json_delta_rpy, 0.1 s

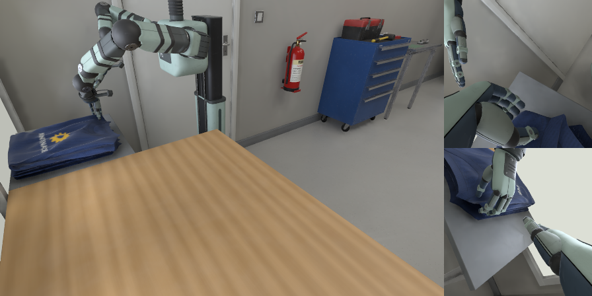R 425 -139 123, -1 0 -100, 95 33 -1, 24, tips 46 87 62, 22 121 81, 4 127 88, -15 122 82. L 475 8 67, -1 1 -100, 18 98 0, 33, tips 13 -16 105, 17 -61 106, 3 -61 106, -11 -61 103. Base. Camera 572 1156 517, -47 -71 -52, -83 55 0

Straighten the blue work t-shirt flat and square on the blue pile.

{"left": {"position": {"x": -0.5, "y": -0.6, "z": -1.0}, "grip": 0.53, "thumb": {"thumb_x": 0.0, "thumb_y": -1.3, "thumb_z": 0.4}, "middle": {"middle_x": 0.0, "middle_y": 1.0, "middle_z": 0.7}, "ring": {"ring_x": -0.3, "ring_y": -3.0, "ring_z": -0.3}}}
